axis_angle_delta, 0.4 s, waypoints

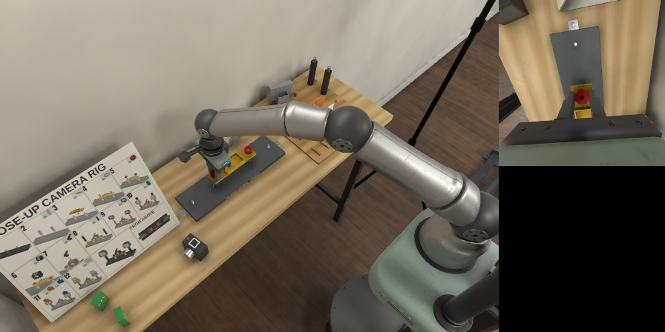R 642 306 89, 0 0 -100, 100 -5 0, 26. Base. Camera 85 679 1060, 42 -39 -82, -67 -74 1

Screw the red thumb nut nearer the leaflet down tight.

position: -0.1 0.0 -0.1; rotation: 0.00 0.00 -1.00 50.4; gripper: 1.3
base: 0.0 0.0 0.0
